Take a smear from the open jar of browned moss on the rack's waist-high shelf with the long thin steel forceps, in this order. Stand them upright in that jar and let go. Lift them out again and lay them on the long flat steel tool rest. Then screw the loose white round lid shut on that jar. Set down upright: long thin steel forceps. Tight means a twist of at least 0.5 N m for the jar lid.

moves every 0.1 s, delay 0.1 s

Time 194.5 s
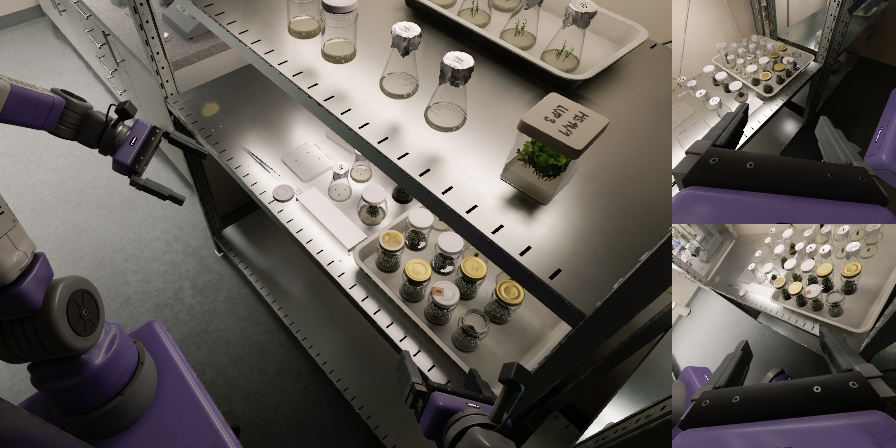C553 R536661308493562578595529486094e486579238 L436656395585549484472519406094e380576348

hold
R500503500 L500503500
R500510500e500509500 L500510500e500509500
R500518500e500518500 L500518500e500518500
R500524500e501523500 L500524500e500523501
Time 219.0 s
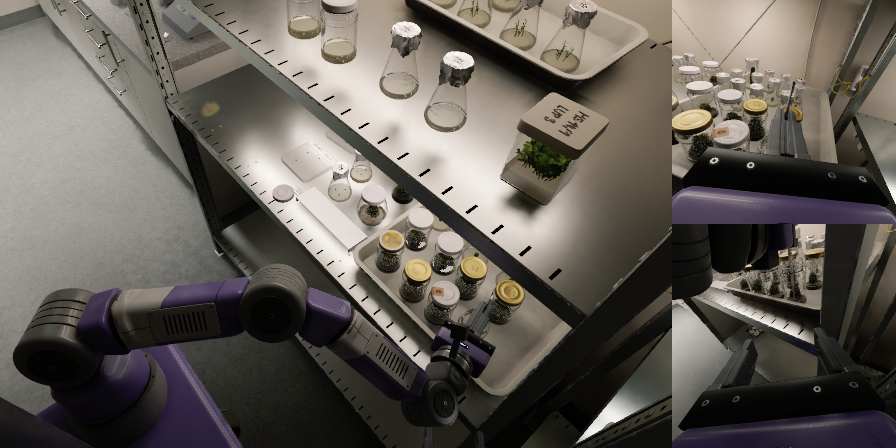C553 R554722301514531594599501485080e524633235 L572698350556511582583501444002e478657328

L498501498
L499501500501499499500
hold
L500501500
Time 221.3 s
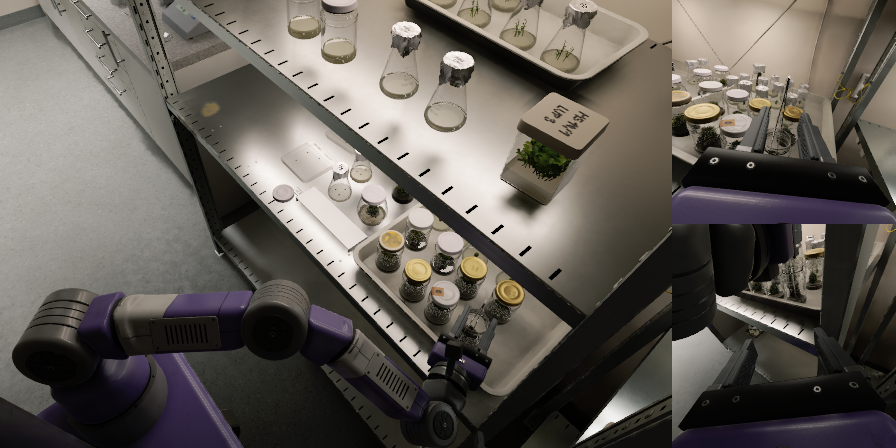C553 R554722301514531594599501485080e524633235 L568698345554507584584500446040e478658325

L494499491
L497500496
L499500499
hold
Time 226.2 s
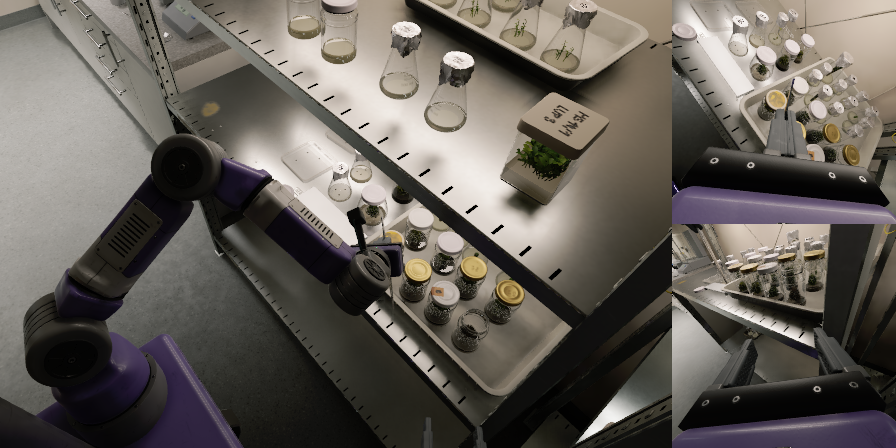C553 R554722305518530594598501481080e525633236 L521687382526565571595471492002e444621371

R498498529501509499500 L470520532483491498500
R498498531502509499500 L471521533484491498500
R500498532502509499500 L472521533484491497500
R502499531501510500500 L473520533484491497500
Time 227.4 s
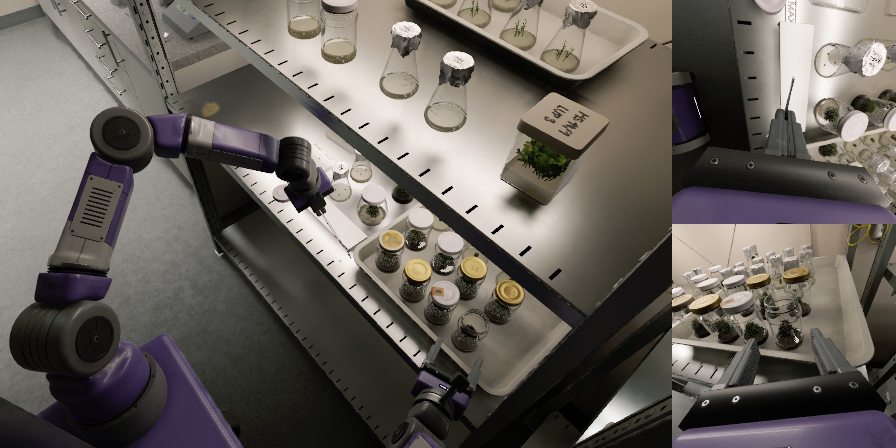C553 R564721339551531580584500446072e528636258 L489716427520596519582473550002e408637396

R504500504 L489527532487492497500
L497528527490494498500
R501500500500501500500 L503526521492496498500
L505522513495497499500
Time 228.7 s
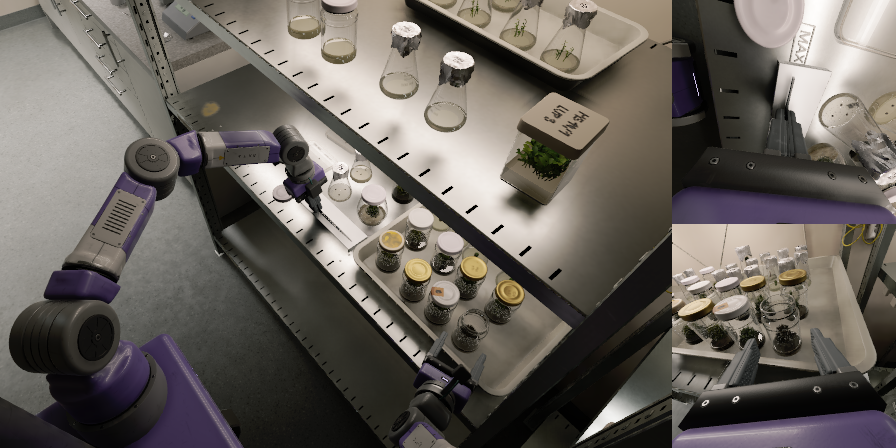C553 R565721341553531579583500445072e528636260 L488733440522597503575481563002e413656400

R509500513500499500500 L498496500500500500525
R510501515 L495490500500501501500
R510501516 L492486499501502502521
R510501516 L486483501503504503500
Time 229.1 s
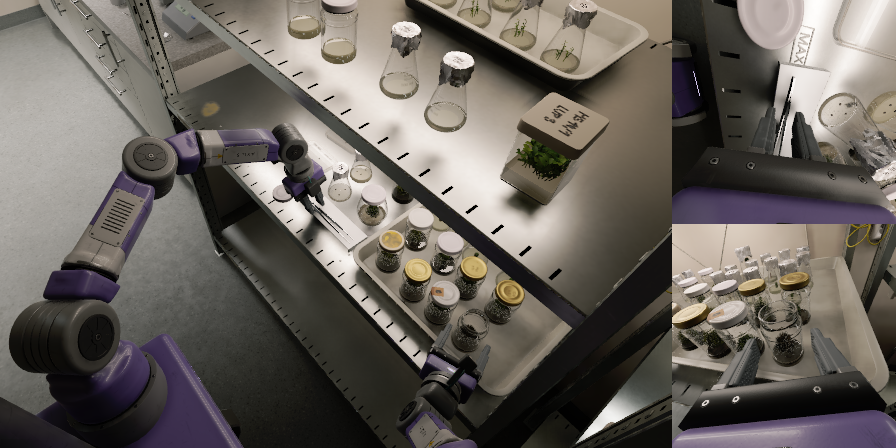C553 R569721347552531580584500445072e529639263 L486730440521598503576481562034e411653400

R509500514 L480483504504506505511
R506501510 L476486507506509508500
R504500506501500500460 L474491510507511510510
R503500503500500500460 L475495514508512511500
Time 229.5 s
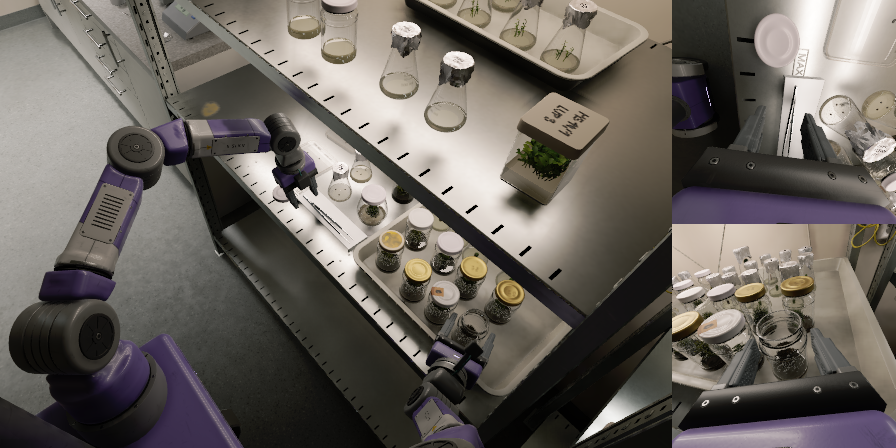C553 R572721352552531580584500445072e529641266 L478723442513599509584484552057e407647399

R501500501500500500460 L476498518508512511509
L480500520508512511500e501501500
L483502521508511511506
R500501500500500500460 L487503519507510509500
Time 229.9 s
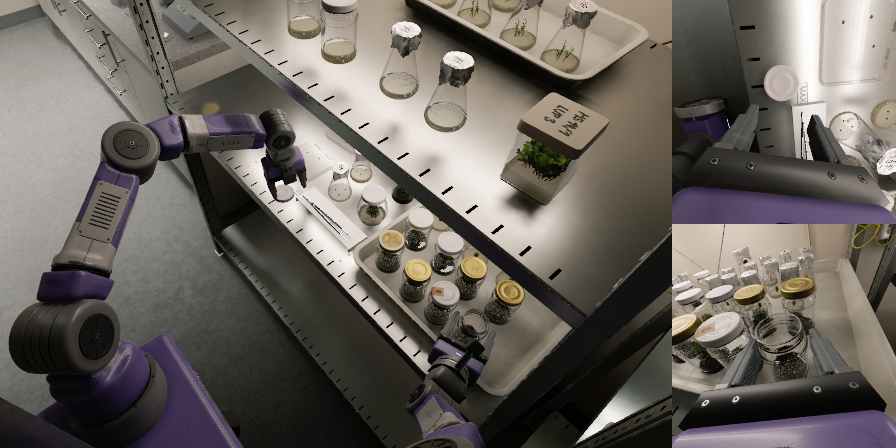C553 R572721353552531580584500445061e529641266 L468723450500598519593493535074e408646399

R500501500500500500490 L490502515506508507500
R500501500500500500490 L494501510504505504500
R500500500500500500490 L498501505502502502500
L499501502
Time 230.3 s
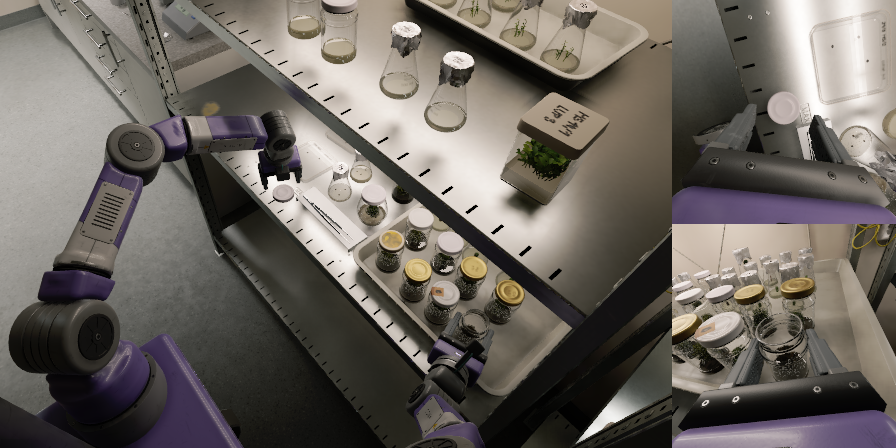C553 R572721353552531580584500445061e529641266 L464723456493596526597500526075e409647399

hold
L500499500500500500500
hold
L500500500
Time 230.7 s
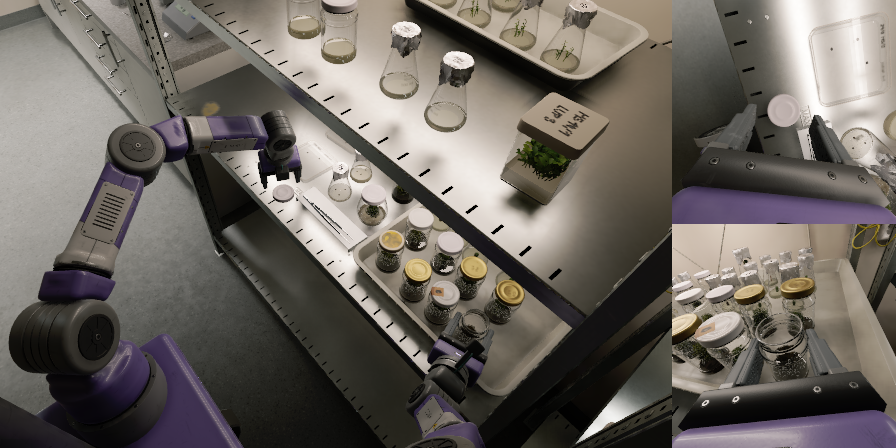C553 R572721353552531580584500445061e529641266 L464724456493596527597500525075e409647399

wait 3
L500505501
L500511502500500500497
L500519503
L500523504
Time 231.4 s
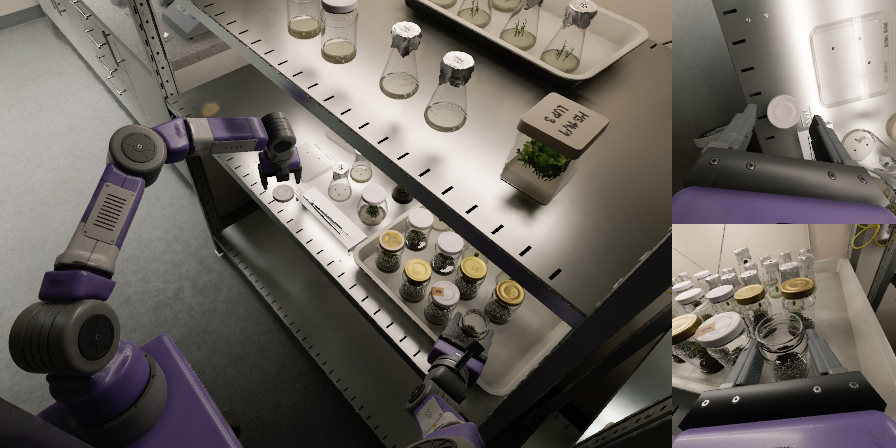C553 R572721353552531580584500445061e529641266 L464727457493596527597500525075e410649400

L500523503
L500518503
L500511501
L500506500
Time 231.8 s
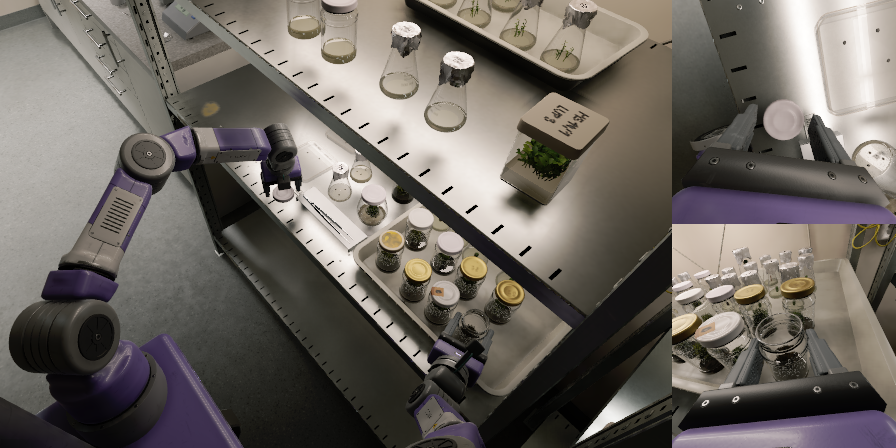C553 R572721353552531580584500445061e529641266 L464735458493596526597500525072e411654400

hold
hold
L500500501500500500460
L500500500500500500460
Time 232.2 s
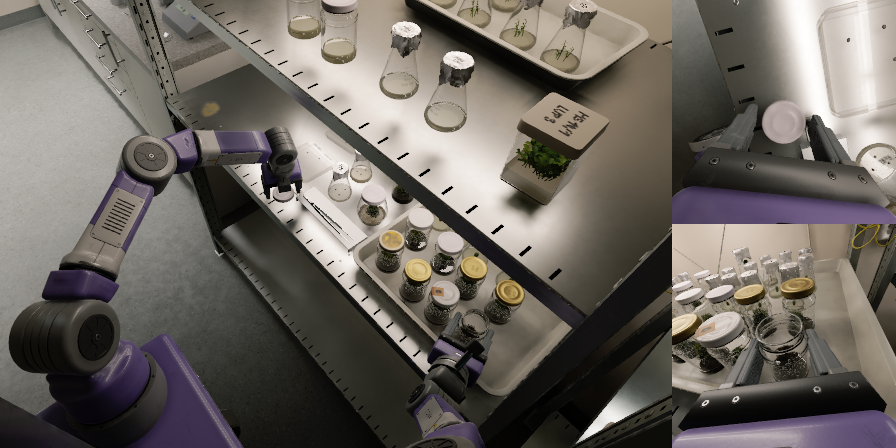C553 R572721353552531580584500445061e529641266 L464736458493596527597500525072e411655400

L500500500500500500460
L500500500500500500460
L500500500500500500490
L500500500500500500490
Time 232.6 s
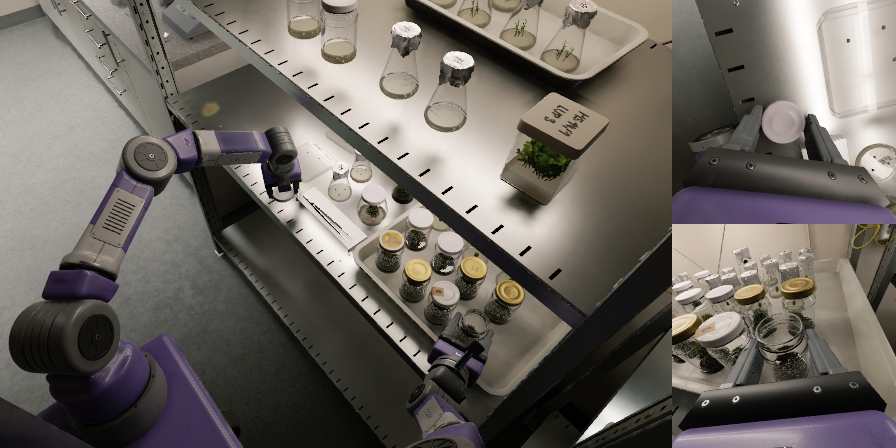C553 R572721353552531580584500445061e529641266 L464736458493596526597500525059e411655400

L500500500500500500490
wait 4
L500497499500501500500
L500493497
L500485493500503500500
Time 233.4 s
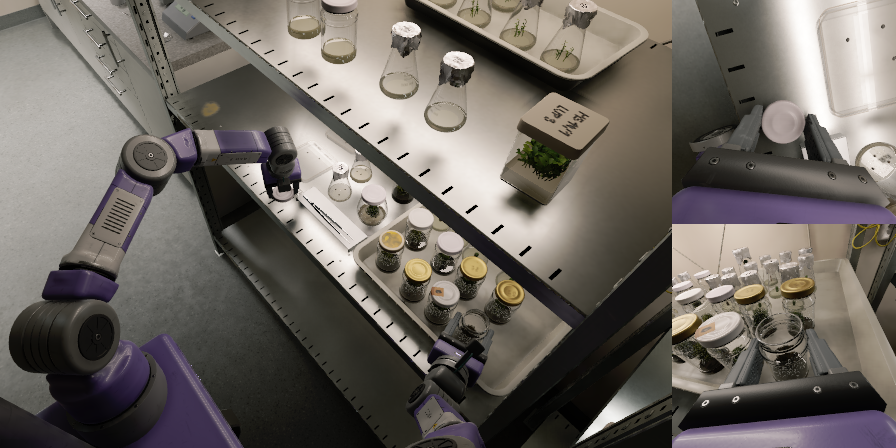C553 R572721353552531580584500445061e529641266 L464735457493596527597500525059e411653400

L501478487500506500500
L504472479500509500500
L508471472500512500500
L513474465500515500500
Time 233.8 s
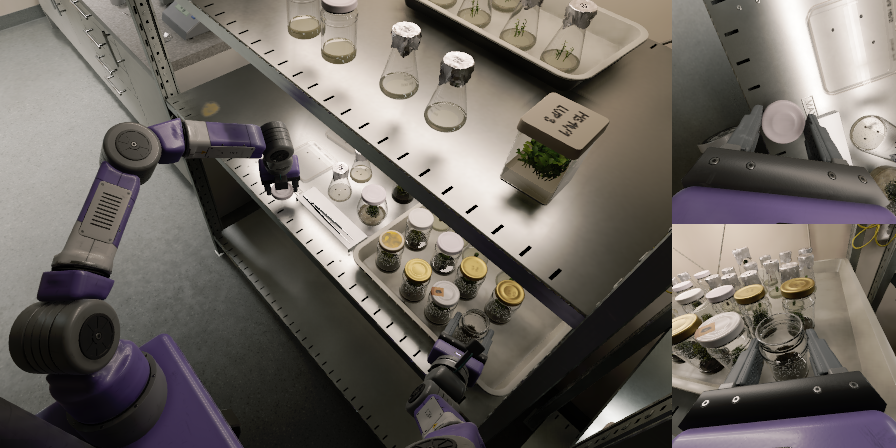C553 R573721353552531580584500445061e529641266 L466724449497596528599500512059e406643399

L516479461499518500500
R500498500 L518482459499519500500e494483494
R500494499 L518483458499519500500e496485494
R499486499 L517484458500519500500e497484493
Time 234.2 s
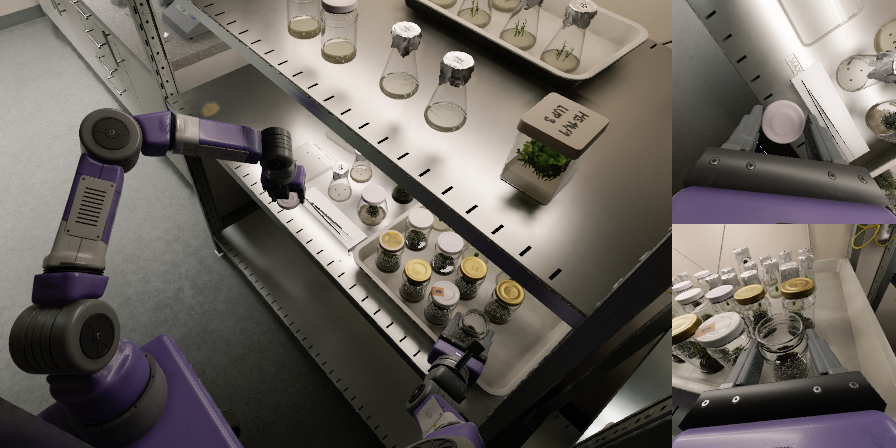C553 R573720352552531580584500445061e529640266 L473716432504596527599500485059e403634396

R498479499 L515484458500519500500e498484493
R496475499 L511485458500520500500e496485493
R494475499500499500500 L508486460499520500500
R487480499500497500500 L504487461499519500500
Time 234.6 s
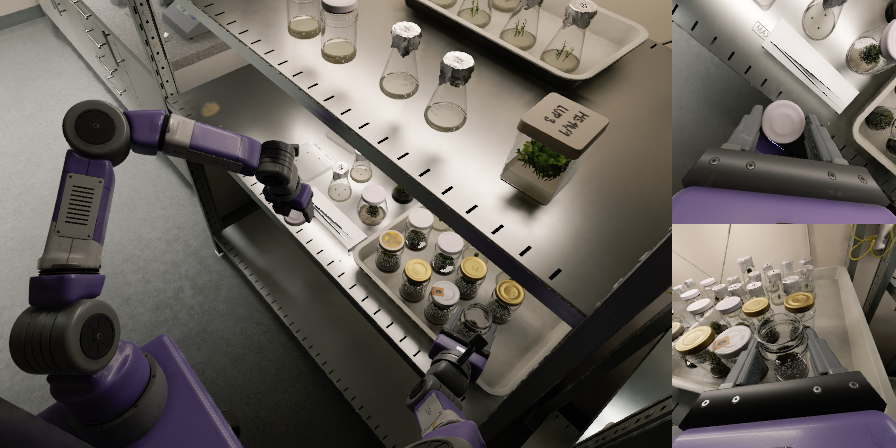C553 R571711352552531580584500446061e526632264 L478710414512596525590500457059e401627393

R479486499500495500500 L502488461500519500500
R472492498500494500500 L501488461500519500500
R467497497501493500500 L501488461499519500500
R464500497501493500500 L500488461499519500500e493491495
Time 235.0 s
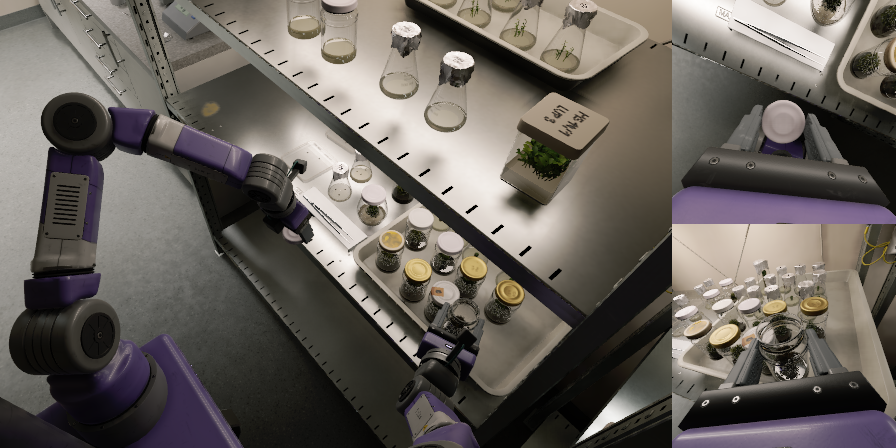C553 R560707351545531584588501453061e524627261 L479704398518596521575500434059e398621389

R464500497500492500500 L500488461500519500500
R464499498500492499500 L500488462500519500500
R464500497500492500500e498498494 L501488461499520500500
R464500497500492500500e499498495 L501488461499520500500
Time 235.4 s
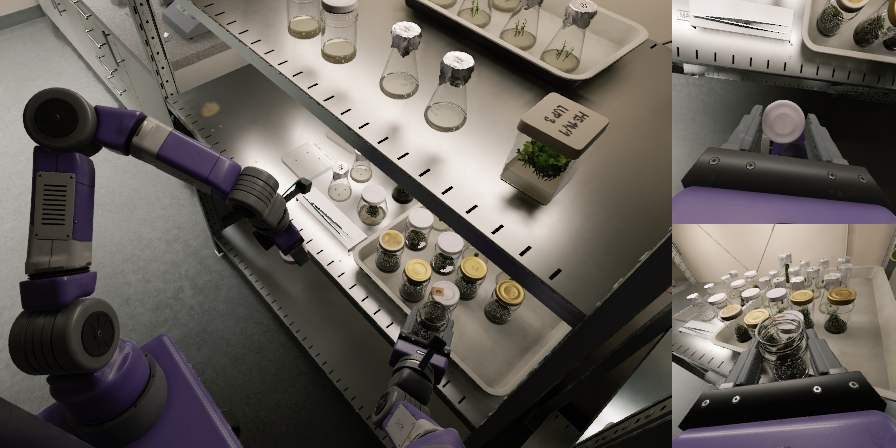C553 R544707350535531588593500463061e523625259 L479699381524596515553500415059e396617386

R464499497500493500500e498496497 L502488461500519500500
R464499498500493500500 L506489462500518500500
R464500497500492500500 L510492463500517501500
R464500497500492500500 L517495464500515501500
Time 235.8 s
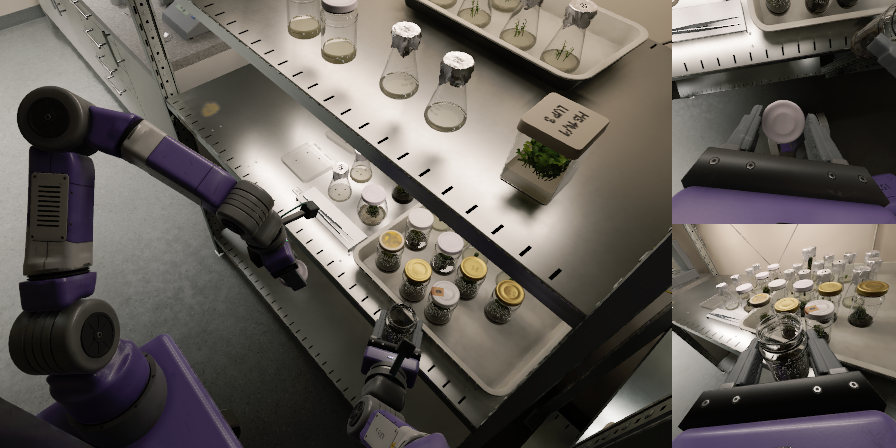C553 R529707348525531592596500473061e522623259 L481695365526596508528500404059e399616385

R465500497501492500500 L524498465499513500500e532510504
R468500497501493500500 L529500467499512500500e537513504
R472500498500494500500 L530500469500511499500e539512501
R479500498500496500500 L526500474500509499500
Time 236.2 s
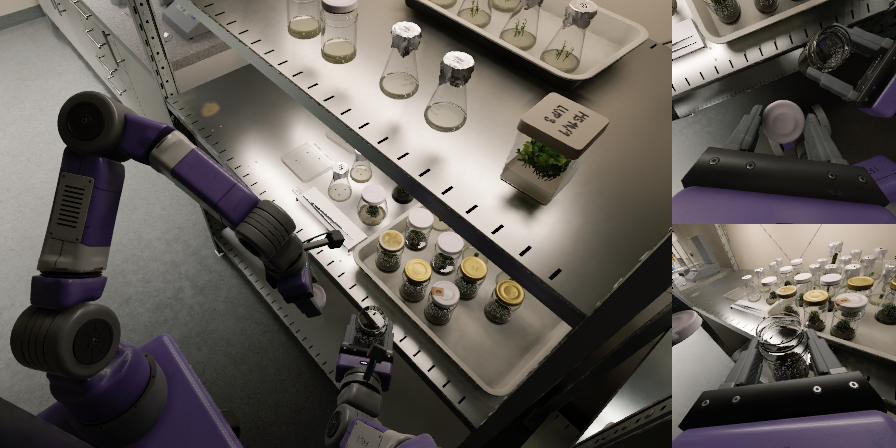C553 R515707347516531594599500483061e522623260 L493694350527596503510500401059e414620386

R487500499500497500500 L521500479500506500500
R494500500 L513501487500504500500
R498499500 L507500494
L502500498
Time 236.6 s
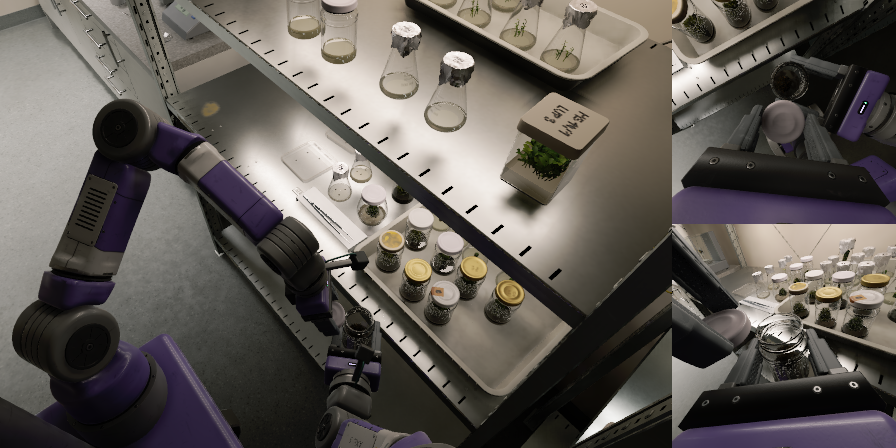C553 R512707347513531594599500486061e522623260 L499694344527596501503500400059e422622385

hold
L500500500
L500500501500501500500
hold
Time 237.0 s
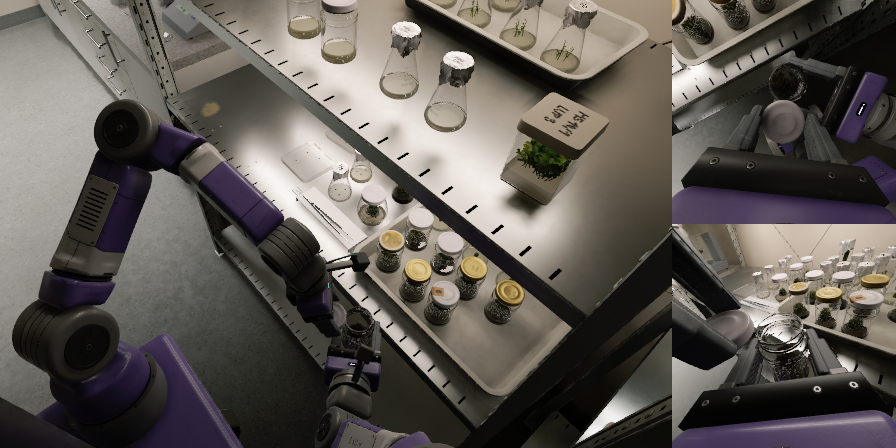C553 R512707347514531594599500486061e522623260 L499694344528596501503500400059e423622385

hold
hold
L502500500
L504500500
L510500500
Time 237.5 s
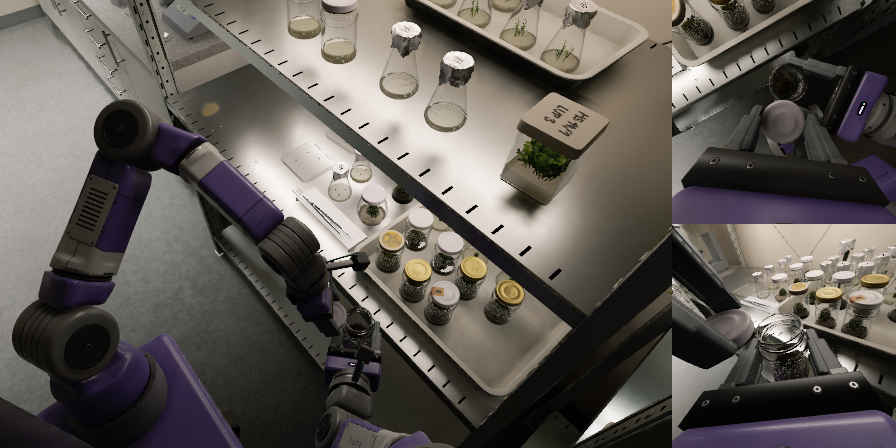C553 R512707347514531594599500486061e522623260 L500694344528596501503500400059e423622385

L516500500
L522501500
L524501500
L520503500
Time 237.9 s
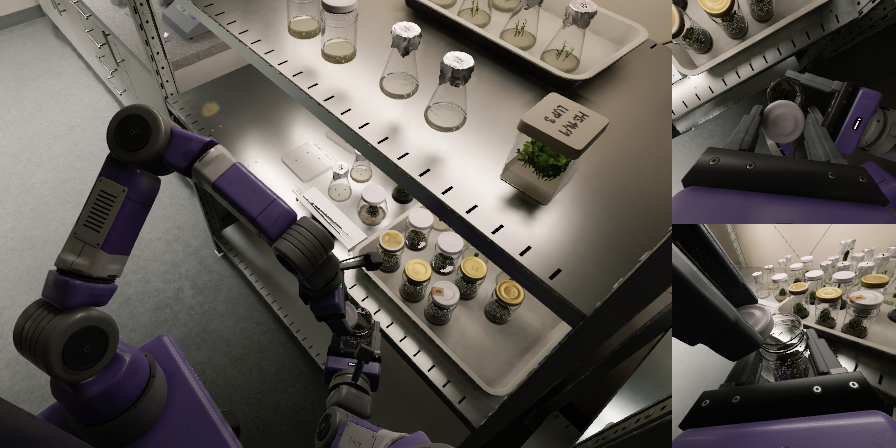C553 R512707347514531594599500486061e522623260 L507695344527596501503500400059e430625383

L514504500
L508506500
L503507500
L501508500
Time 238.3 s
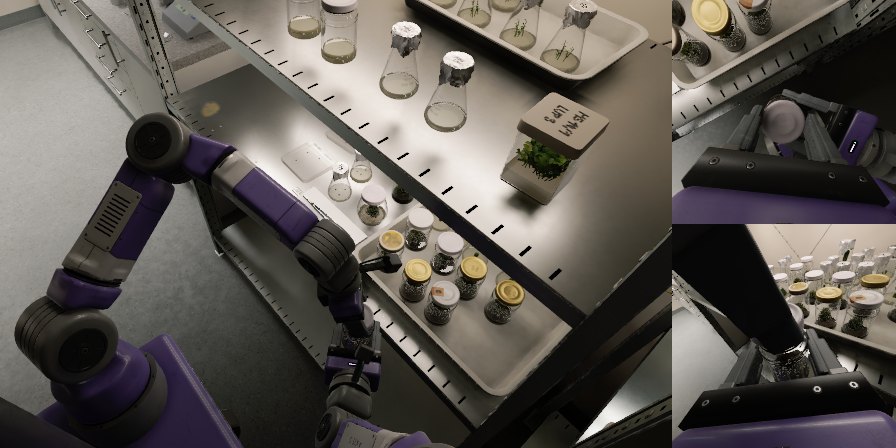C553 R512707347514531594599500486061e522623260 L513697344527596501503500400059e434627383

L500507500
L500504500
hold
L500502500
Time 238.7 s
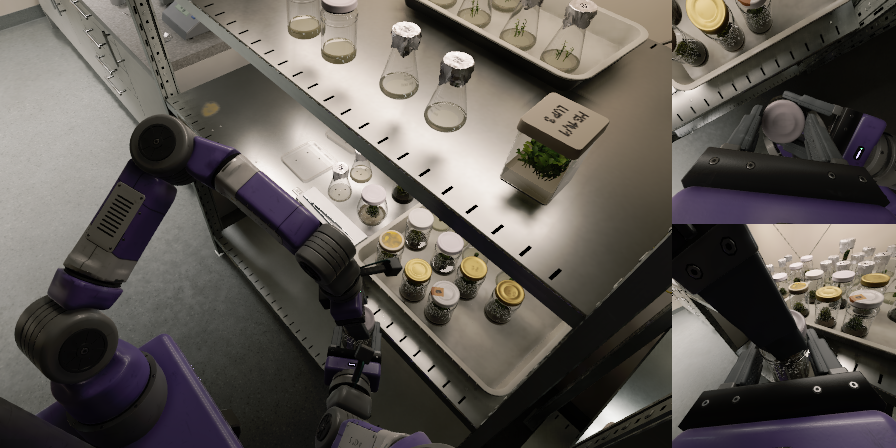C553 R512707347514531594599500486061e522623260 L513699345528596501503500400059e434628383

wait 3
L499501499500507500500
L499501499500515500500e498511507
L499502499500519500500
L499502499499520500500
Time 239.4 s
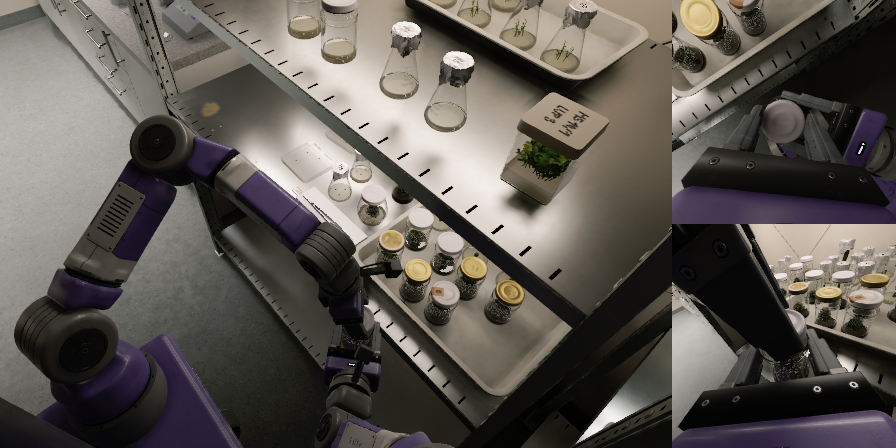C553 R512707346514531594599500486061e522623260 L513699344528596497489500401059e433631385

L500501499500520500500
L500501498500520500500
L499502498500520500500
L499502499500520500500
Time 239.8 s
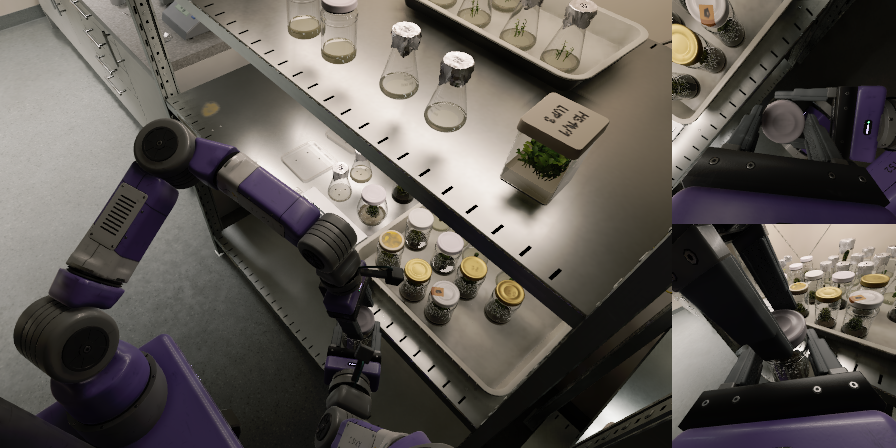C553 R512707346514531594599500486061e522623260 L513699344526596490462500408059e433635387

L499501499499520501500
L499501499499520501500
L499501499500520500500
L499501499500519500500
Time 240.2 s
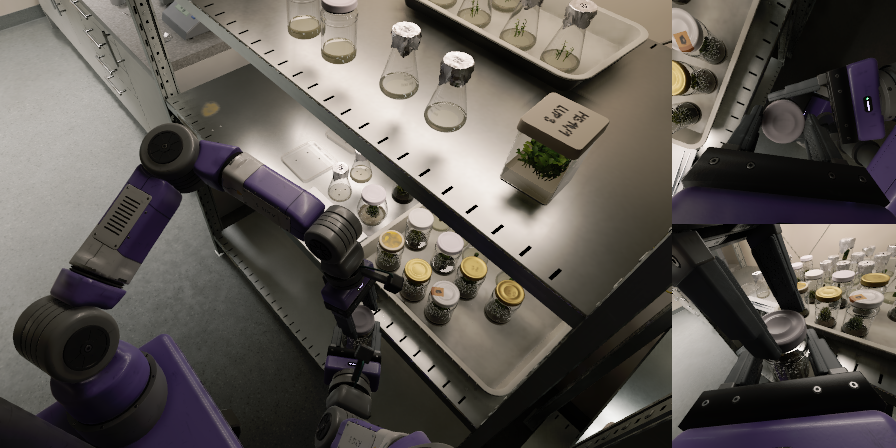C553 R512707347514531594599500486061e522623260 L512699344521596483437500422059e434639389

L499501499500519500500
L499501499499520500500e506514502
L499501499499520500500
L499501499500520500500
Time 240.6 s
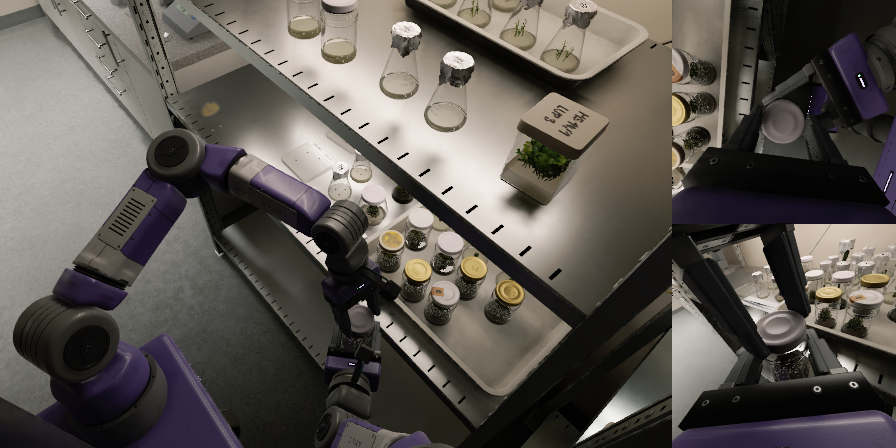C553 R512707347514531594599500486061e522623260 L512699343516596477418500443059e436643389

L499501499500519500500
L499501499500519501500
L499501499500520501500
L499501499500520500500
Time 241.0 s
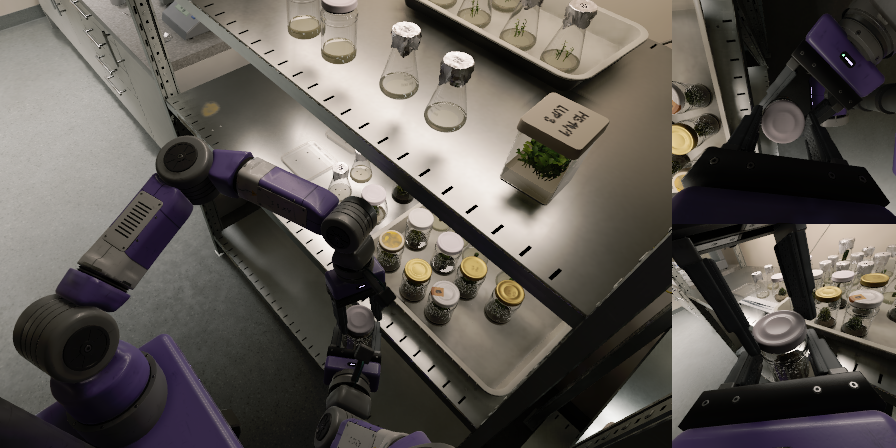C553 R512707347514531594599500485061e522623260 L512699343509596474405500468059e439646389

L498500499500520500500
L498500500500520500500
L498501500499521501500
L499501500500520501500
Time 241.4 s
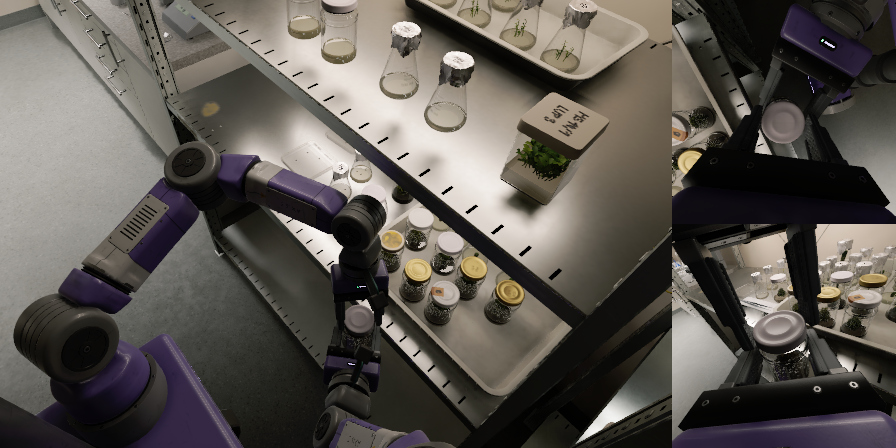C553 R512707347515531594599500484061e522623261 L512699343502596473400501495059e442648387

L499500499500513500500
L499500499500507500500
hold
hold
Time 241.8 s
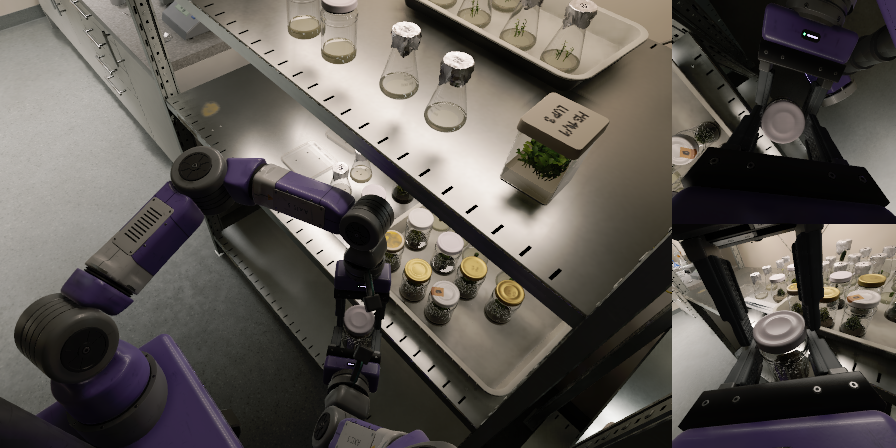C553 R512707346516531594599500484061e522623261 L511699343498596472400500508059e443649386

L499501500500502500511
hold
L499500500
hold
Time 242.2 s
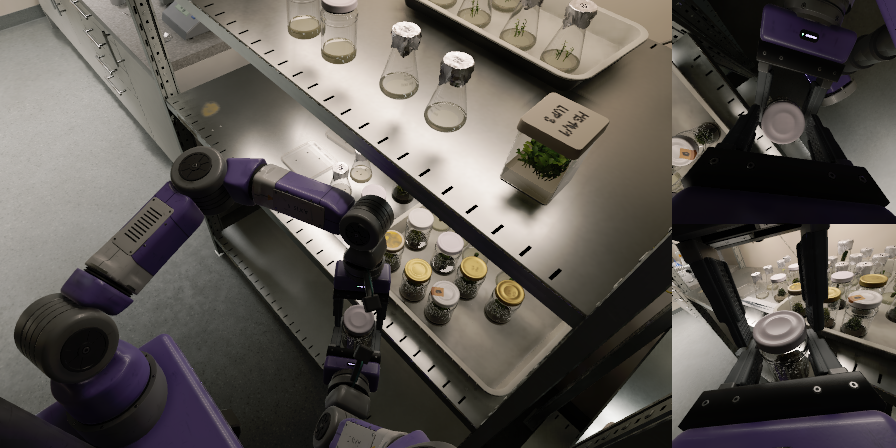C553 R512707347514531594599500486061e522623260 L511699343498596472400500509070e443649387

hold
L500497500
L499493500
L494489501
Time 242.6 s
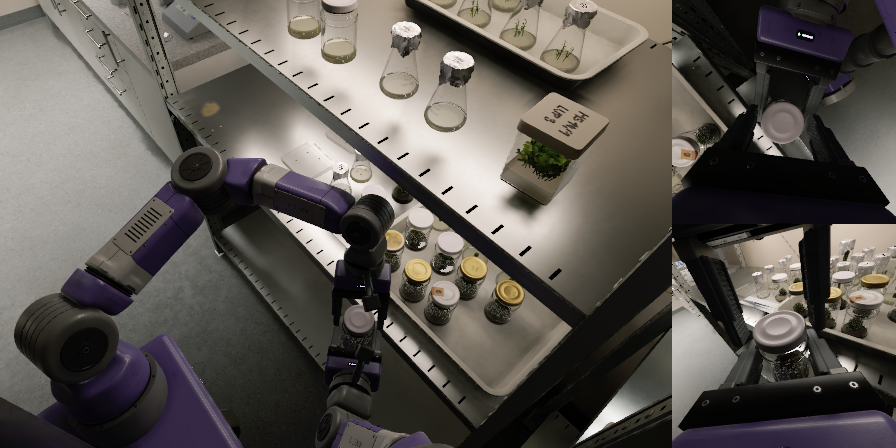C553 R512707347514531594599500486061e522623260 L511698343498596472401500510070e443648386

L488487502e491496505
R500500500 L477488504
R502500501 L467492506
R508499501500502500500 L458496507
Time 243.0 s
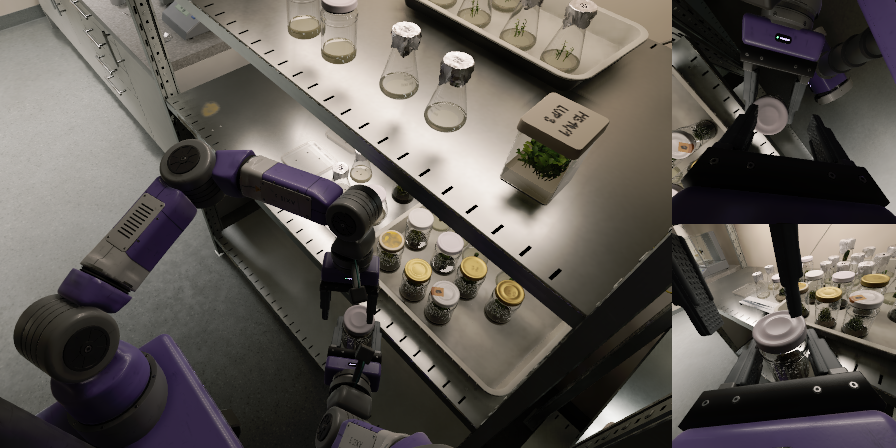C553 R512707347513531594599500486061e522623260 L502693345498596473401501510070e435646390

R516499501500504500500 L454499507
R525500502500505500500 L456500506
R532500503500507500500 L463500505
R537500503500508500500 L474501504
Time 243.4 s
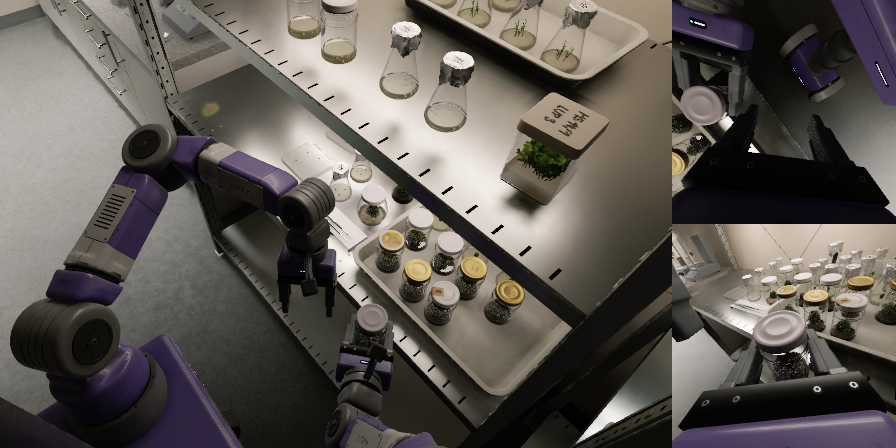C553 R522707348520531593598500479061e522623259 L484693347498596473401501510070e418644396

R539500503500508500500 L484501503e487503504
R539500503500508500500 L493500501
R539500503500508500500 L498500500
R539500503500508500500
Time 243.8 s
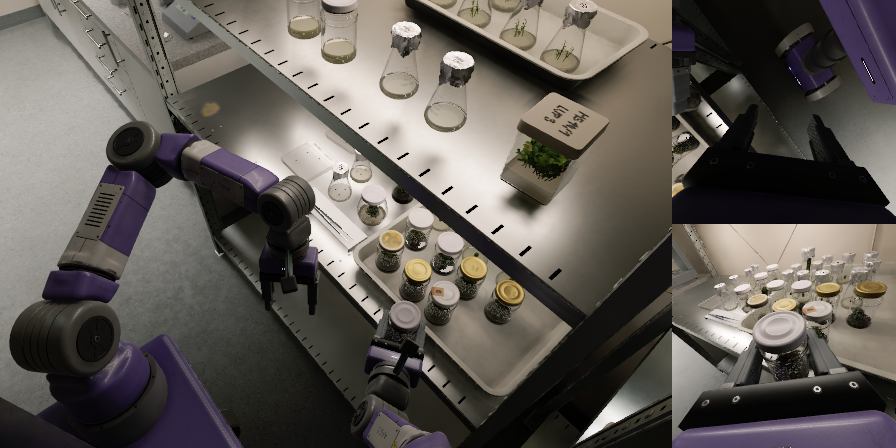C553 R538707349531531590595500468061e522624259 L480693348498596472400500510070e414644398

R539500503500509500500e504506500
R538500503500509500500
R538499502500508500500
R538500502500508500500
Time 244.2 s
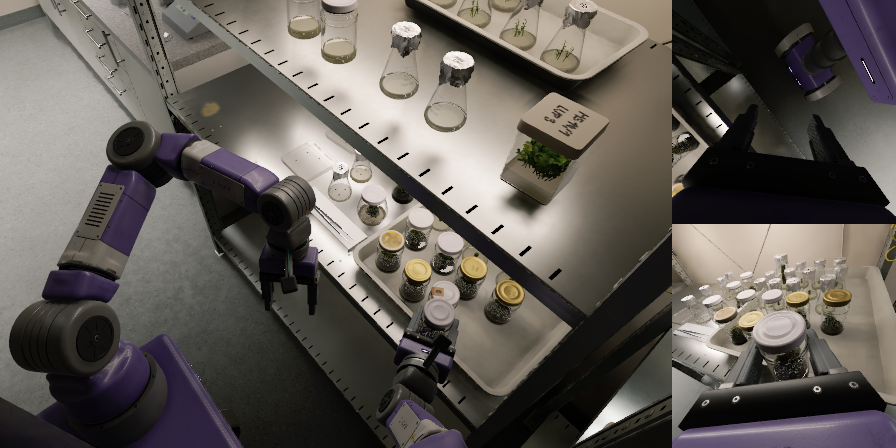C553 R555707351541531586590500456061e524626260 L480693348498596472401500510070e415644398

R538501502500508500500
R533504503500507500500
R527509502500506499500
R519516502500504499500
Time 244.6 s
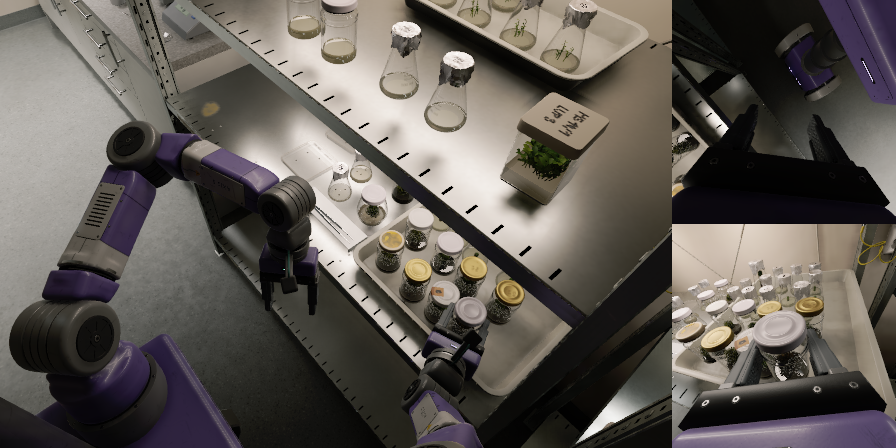C553 R569709352550531581585500447061e525630263 L480693348498596472401500510070e415644398

R512521502500503500500
R506522501
R502520501
R500516500
